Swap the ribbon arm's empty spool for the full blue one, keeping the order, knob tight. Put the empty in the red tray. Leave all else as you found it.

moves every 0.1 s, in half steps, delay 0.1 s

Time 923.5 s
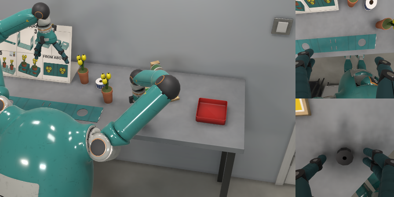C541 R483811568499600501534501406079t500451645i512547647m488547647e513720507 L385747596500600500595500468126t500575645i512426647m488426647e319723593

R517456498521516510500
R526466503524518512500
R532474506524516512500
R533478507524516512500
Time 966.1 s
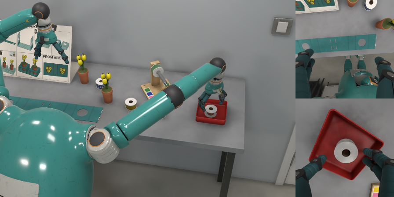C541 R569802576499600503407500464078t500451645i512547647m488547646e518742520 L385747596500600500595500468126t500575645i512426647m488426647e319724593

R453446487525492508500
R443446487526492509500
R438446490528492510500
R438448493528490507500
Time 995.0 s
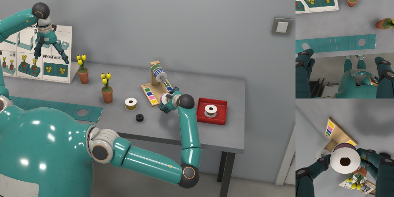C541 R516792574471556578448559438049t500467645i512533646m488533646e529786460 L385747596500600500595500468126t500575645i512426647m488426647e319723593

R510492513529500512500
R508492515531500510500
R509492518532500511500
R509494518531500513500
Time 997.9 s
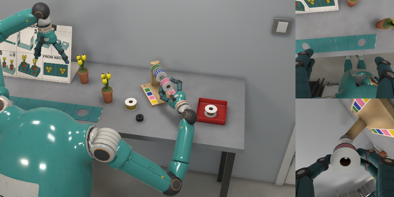C541 R517787593465500594434571475049t500467645i512533646m488533646e515820475 L385747596500600500595500468126t500575645i512426647m488426647e319723593

R497500510
R495500512
R495500512
R497500510
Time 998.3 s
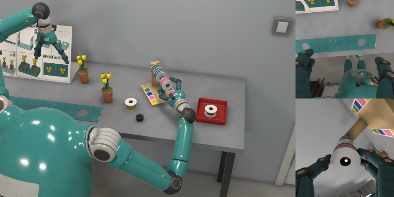C541 R516787595465500594434571475049t500467645i512533646m488533646e515820477 L385747596500600500595500468126t500575645i512426647m488426647e319723593

R497500510
R497500510
R497500510
R497500510
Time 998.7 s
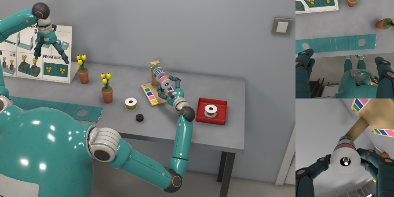C541 R515787597465500594434571475049t500467645i512533646m488533646e516820478 L385747596500600500595500468126t500575645i512426647m488426647e319723593

R497500510
R497500510
R497500510
R497500510
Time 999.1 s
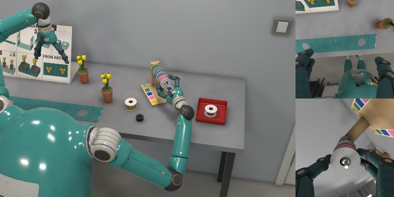C541 R514787600465500594434571475049t500467645i512533646m488533646e516819480 L385747596500600500595500468126t500575645i512426647m488426647e319723593

R497500510
R497500510
R497500510
R497500510
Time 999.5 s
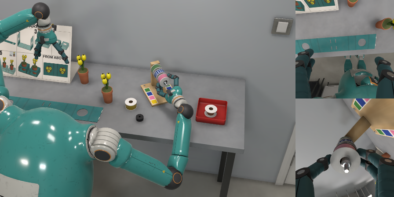C541 R514787602465500594434571475049t500467645i512533646m488533646e516819482 L385747596500600500595500468126t500575645i512426647m488426647e319723593

R497500510
R495500512
R495500512
R495500509
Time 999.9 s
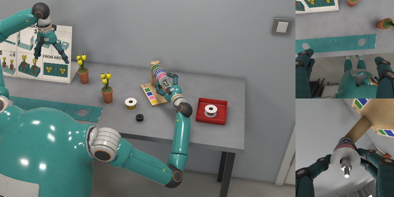C541 R513787604465500594434571475049t500467645i512533646m488533646e517819484 L385747596500600500595500468126t500575645i512426647m488426647e319723593

R496500507
R497498510
R497498510
R497500510
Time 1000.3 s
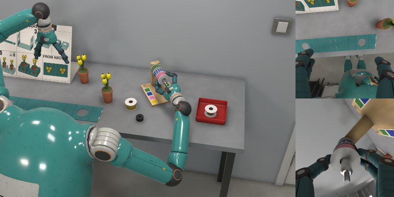C541 R512787606465500594434571475049t500467645i512533646m488533646e517819486 L385747596500600500595500468126t500575645i512426647m488426647e319723593

R498500509
hold
R500500500
hold
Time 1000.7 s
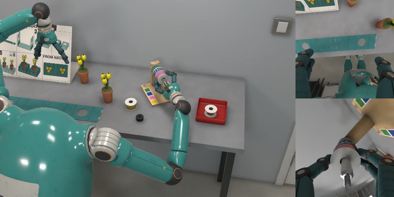C541 R511787607465500594434571475049t500467645i512533646m488533646e517819487 L385747596500600500595500468126t500575645i512426647m488426647e319723593

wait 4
Rt500511498i500491498m500491498
Rt500503500i500497500m500497500
Rt500499500i500501500m500501500
Rt500498500i500502500m500502500
Rt500497500i500503500m500503500
Rt500495500i500504500m500504500
Rt500488500i500513500m500513500
Ri500511500m500510500
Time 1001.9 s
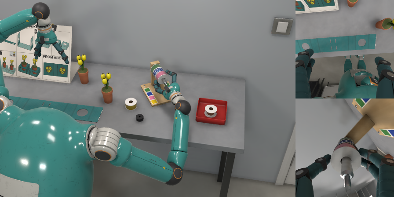C541 R511787607465500594434571475058t500462645i512537647m488538646e517819487 L385747596500600500595500468126t500575645i512426647m488426647e319723593

Ri500507500m500507500
hold
hold
hold
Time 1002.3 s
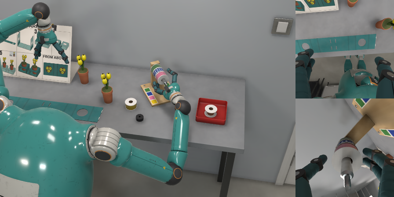C541 R511787607465500594434571475076t500453645i512546647m488546647e517819487 L385747596500600500595500468126t500575645i512426647m488426647e319723593

hold
hold
hold
Re491510508
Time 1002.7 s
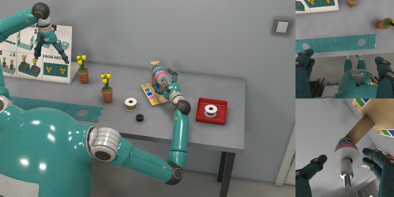C541 R511787607465500594434571475076t500453645i512546647m488546647e517819487 L385747596500600500595500468126t500575645i512426647m488426647e319723593

Re476526519
Re468534528
Re466534531
R501500498e466530529
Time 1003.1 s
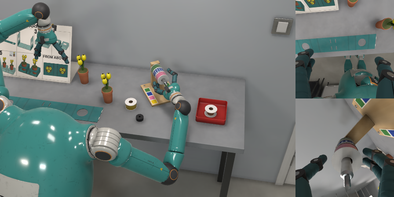C541 R511787607465500594434571475076t500453645i512546647m488546647e513823490 L385747596500600500595500468126t500575645i512426647m488426647e319723593

R506498484
R510500469
R514502462
R515502460
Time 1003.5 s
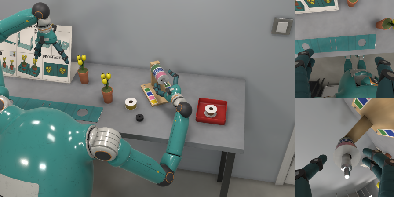C541 R513787603465500594434571475076t500453645i512546647m488546647e508827491 L385747596500600500595500468126t500575645i512426647m488426647e319723593

R515502460e493506474
R512502461
R512502461
R515502458
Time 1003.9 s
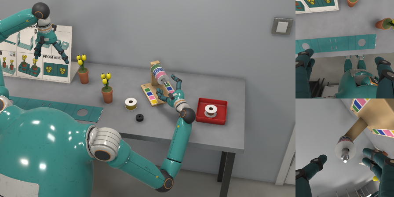C541 R516788594465500594434571475076t500453645i512546647m488546647e508828485 L385747596500600500595500468126t500575645i512426647m488426647e319723593

R506500453488500495500
R494498451476500491500
R489498457471500488500
R490500468471500488500
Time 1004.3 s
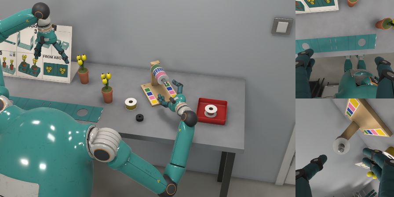C541 R516788584465513593437570467076t500453645i512546647m488546647e511825475 L385747596500600500595500468126t500575645i512426647m488426647e319723593

R488500480472498490500
R486498486471498491500
R481500492471500488500
R477502494471500488500
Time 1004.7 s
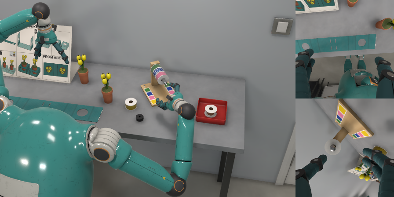C541 R514788579467535588443566452076t500453645i512546647m488546647e519813469 L385747596500600500595500468126t500575645i512426647m488426647e319723593

R471502497471500488500
R469502500472500490500
R467504501472500490500
R465504502471500488500
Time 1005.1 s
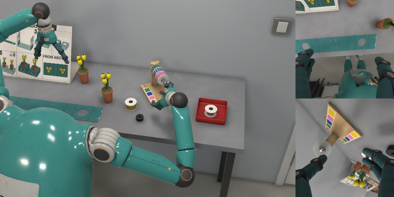C541 R507790579471556578448559438076t500453645i512546647m488546647e527800471 L385747596500600500595500468126t500575645i512426647m488426647e319723593

R461504504471498488500
R458506507469498490500e524426546
R457506511471500491500
R457506511472500490500
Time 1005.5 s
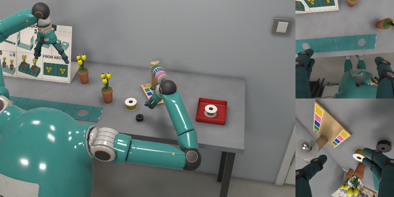C541 R499791579476574563452547426076t500453645i512546647m488546647e533784478 L385747596500600500595500468126t500575645i512426647m488426647e319723593

R455508510471500488500
R455510510472500490500
R458510512472500490500
R459512515472500490500
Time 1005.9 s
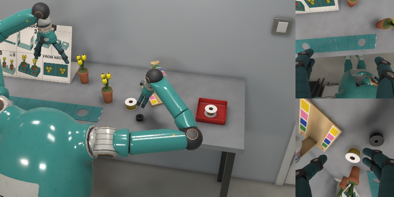C541 R491793581482586548455536418076t500453645i512546647m488546647e535771493 L385746596500600500595500468126t500575645i512426647m488426647e319723593

R459512518471500488500
R458516519471498488500
R458520525471498488500e466490594
R460526529472500490500e465476585
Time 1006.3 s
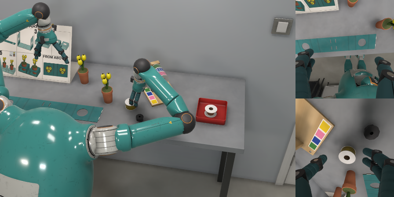C541 R482796584490596527458521412076t500453645i512546647m488546647e530772515 L385747596500600500595500468126t500575645i512426647m488426647e319723593

R459532533472500490500e460472582
R459536533472500490500e457476576
R475530524481500492500e467480548
R491530508490500497500
